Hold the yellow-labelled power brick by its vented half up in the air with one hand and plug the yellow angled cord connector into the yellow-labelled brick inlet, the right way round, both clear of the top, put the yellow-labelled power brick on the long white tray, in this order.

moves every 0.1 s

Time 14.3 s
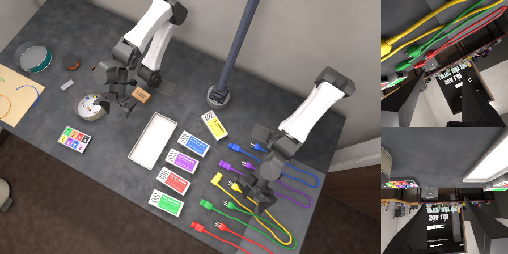C573 R427710326475563427597513478075 L553711241458550424547440435075

hold
R503500497500499500500 L499501501501499500500
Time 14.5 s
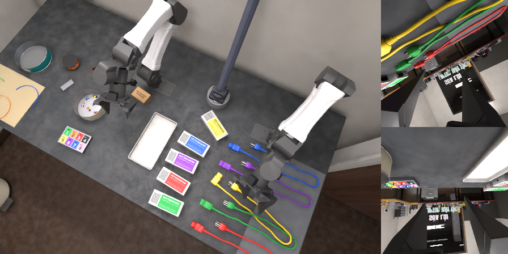C573 R427710326475563427597513478075 L553711241458550424547440435075

R507500492501498499500 L497501502504498499500
R516499483502495498500 L495503505508497497500
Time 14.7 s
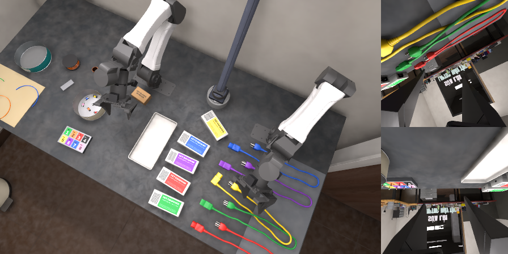C573 R429710324477565427597512480075 L553712242460553425547442434075

R526496474503492497500 L491503508512495496500
R537494467503489496500 L487503510515493495500
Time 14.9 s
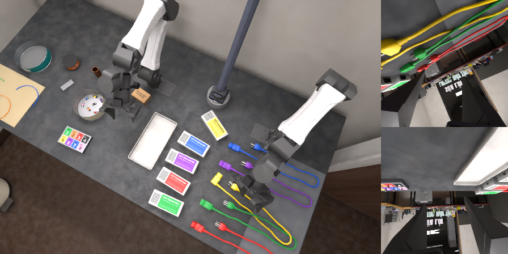C573 R433711321482567428598510485075 L552713243463558428547445431075

R548494465503487496500 L484505512519491494500
R556496470502486496500 L483506514520490494500
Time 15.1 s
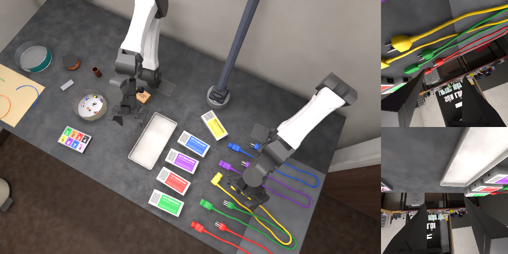C573 R444710314493570429600507496075 L548715246470570436550454427075

R562500478502486496500 L483507515521489493470
R565503488502486495500 L483507516521489493500
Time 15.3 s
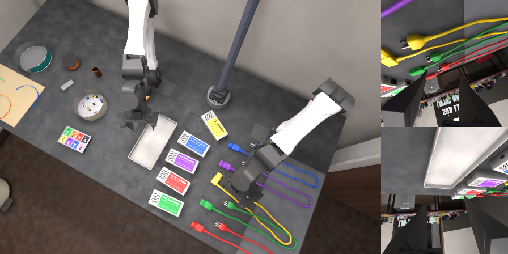C573 R456711311502572430600504506075 L545716249477580444553462424054

R568505497502485495500 L482507516522489492500
R568506504502485495500 L481507518522489492500
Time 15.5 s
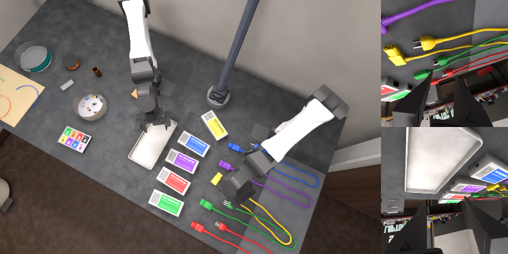C573 R466712311509573432599501514075 L543717251483586452556468424045

R566508510502486496500 L481506519522489492500
R564512515502487496500 L481506520522489492500
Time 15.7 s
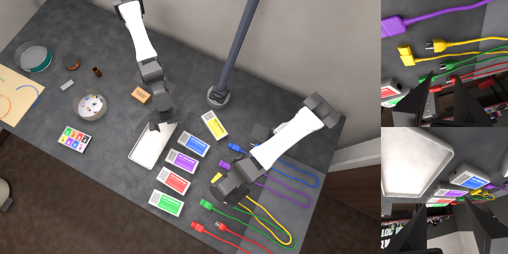C573 R482714314520573435597497526075 L539719255493594467562478424045

R563515520502487496500 L480506520522489492500
R563517524503487496500 L479507521522489492500
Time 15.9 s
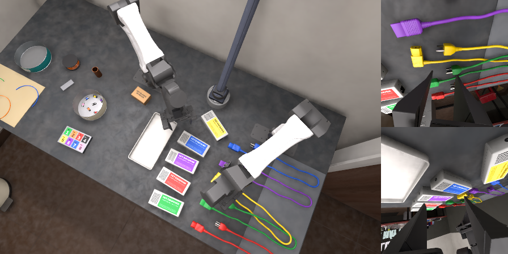C573 R494716317528573438594493534075 L535720259499598480566485426045

R563517527504487496500 L478507521522489492500
R558515527503488497500 L480505520520489493500
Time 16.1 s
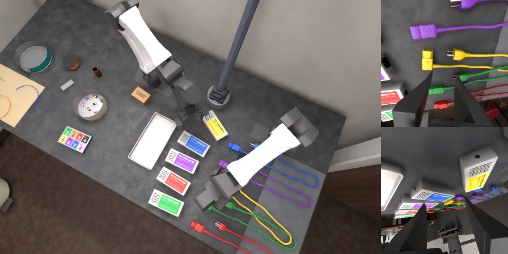C573 R506718323536574442590490542075 L531721262505600494571492430045

R551514524503489497500 L482504517518490493500
R541511518502492498500 L485503513515492495500
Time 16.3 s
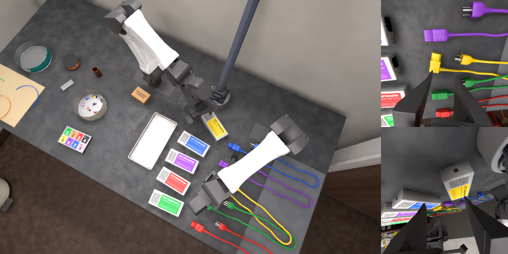C573 R514721327541574447587488549075 L529721265509599505575497434045

R530507512501495498500 L488503510511495496500
R520501505499497498500 L493502507507497498500
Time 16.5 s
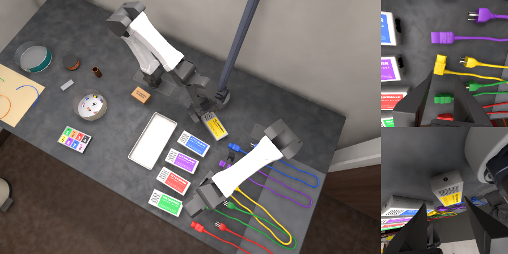C573 R519723330542575449585487551075 L527722267510599511576499436045

hold
L497501502
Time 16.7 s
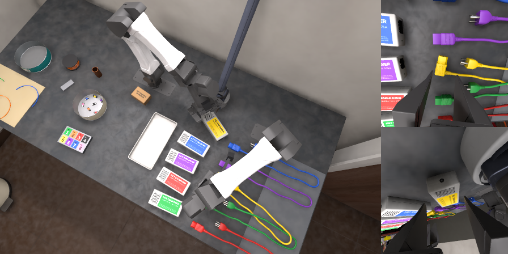C573 R520723330543574449584487552075 L527722267511599513577500436045

R505496497
hold
R506498497 L498503501
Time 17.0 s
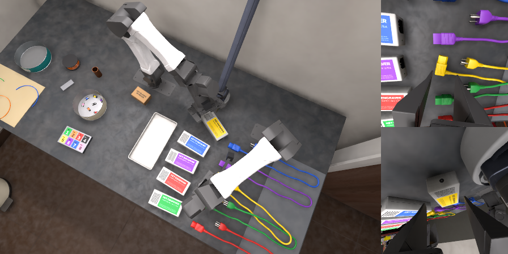C573 R520723330543575449584487552075 L527722267511599513577500436045

R507501496499501498500 L497507502502500499500
R508506496 L497514504503501499500
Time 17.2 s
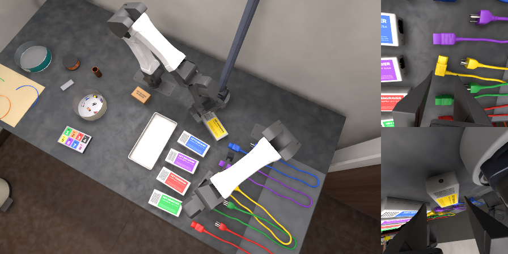C573 R520724330543574449584487552075 L527722267511599513577500436045

R508513496499501497500 L497522506504502500500
R506519498499501498500 L498527507504503500500
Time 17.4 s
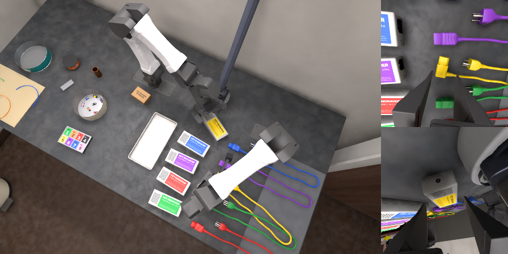C573 R522724329545573448584485552075 L526724267511598514577501436045

R503523500 L499529507504503499500
R501521501 L500527506
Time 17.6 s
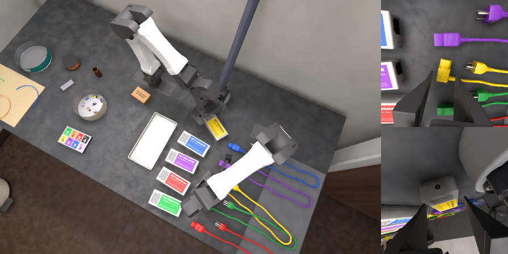C573 R523728329546572448584485552075 L526730268511598516575502434045

R500518501 L500523505
R500513501 L500516504
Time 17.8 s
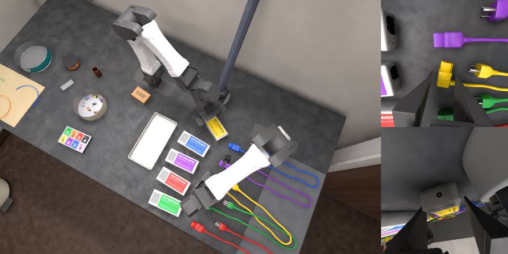C573 R523731329545572448584485552075 L526734268511598516575502434045

R500509501 L500511503
hold
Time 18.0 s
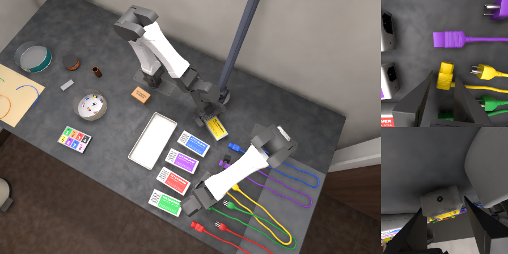C573 R524733329546572448584485552075 L525735268511598516575502434045

hold
R499504501500501500460 L501506504502501500460
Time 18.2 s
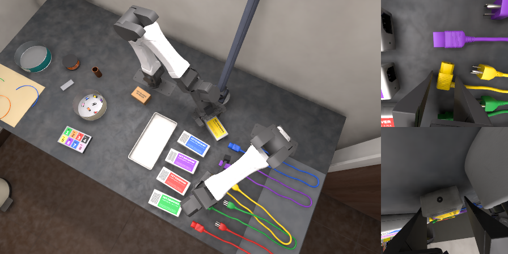C573 R524733329546572448584485552075 L525735268511598516575502434045

R499504501500501500460 L501506504502501500460
R499504501500501501460 L500505504502501499460
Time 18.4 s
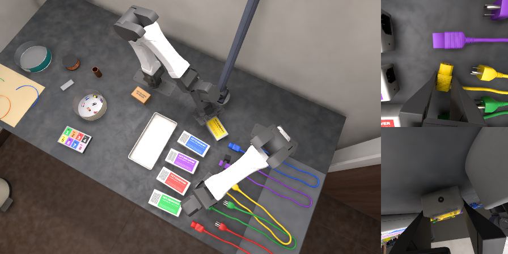C573 R524733329546572448584485552060 L526735269511598517575503434026

R499504501501501501490 L499505502501501500474
R499504501501501500490 L499505502501501500500
R500500501500501500490 L499502502
R501495500500501499500 L499497501
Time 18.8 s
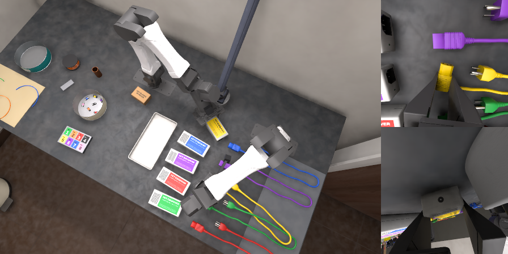C573 R524733329545572447584485552060 L526735269511598517575503434025

R503485498499501498500 L498489501
R506472495498501496500 L497480501501500502500
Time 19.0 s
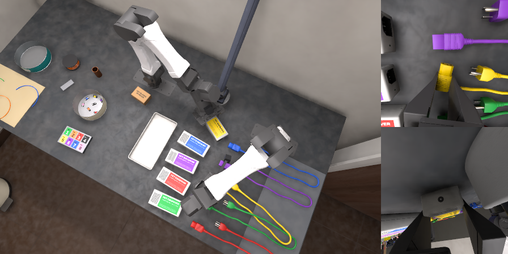C573 R523732329545572447584485552060 L526734269512598517575502434025

R507462490495502496500 L495473499500498505500
R510453484491502495500 L493468499499495510500
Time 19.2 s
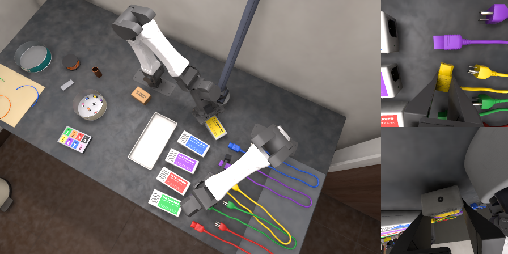C573 R522730329543574448585487551059 L526731269512598518576503435025

R507451476487503497500 L490465497498492514500
R502455472483504500500 L488465496498489518500
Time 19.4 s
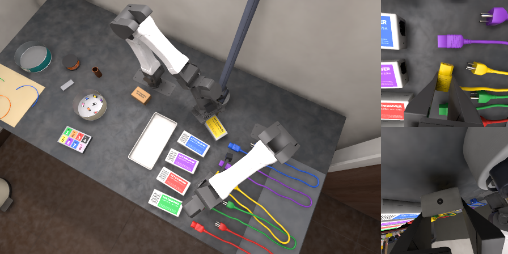C573 R521725327541573445586490551059 L525726268504598517578508438025

R497461469481505504500 L488468496499488519500
R492465467481506507500 L489470497499487519500
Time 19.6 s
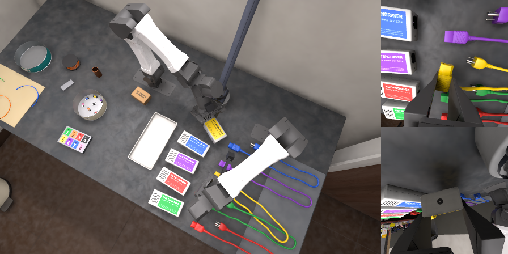C573 R519721323535570438587500549059 L522721267491598515581516443025

R490466468481506508500 L491472498499487518500
R490466469481506509500 L490472498499487518500
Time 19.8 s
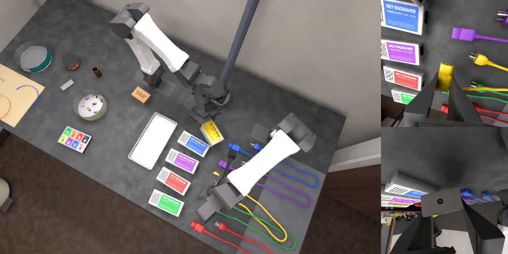C573 R516718319527567431588511546059 L521716266480597513583524449025

R489468470481506510500 L489471497500488519500
R488469470481507511500 L488470497500488519500
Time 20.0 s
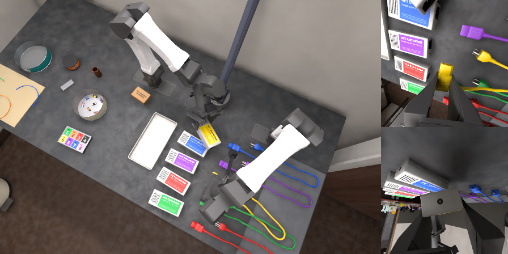C573 R512715315520563425588523542059 L519711265469594510583533455025

R488469471482507511500 L489470497499487519500
R489467471481507510500 L489469496499487519500
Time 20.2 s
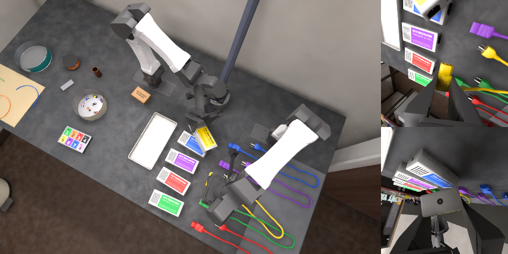C573 R508714312511559420586535538059 L517707265458591507583541462025

R491465472481507510500 L489468496499488520500
R491464472480508510500 L489468496499488520500
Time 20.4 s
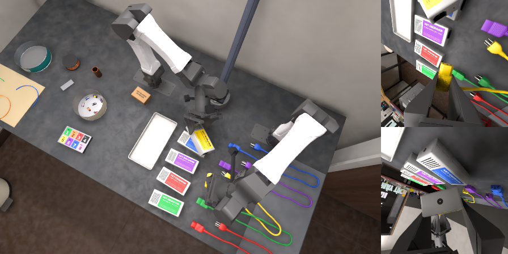C573 R505711308503553416583546532059 L515702263448585502580550468025

R491463474481509510500 L490469496499488520500
R489462476481509511500 L490468495499488520500
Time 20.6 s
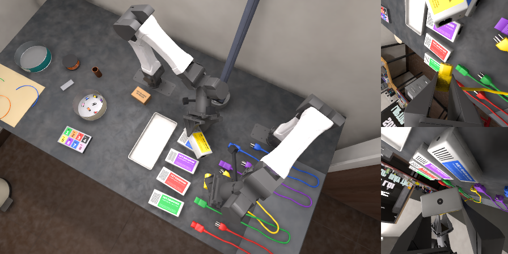C573 R503708305496546411579556526059 L514697262439579496577558474025

R489461477482509511500 L491467493499489520500
R489460478482510512500 L491465493499489520500
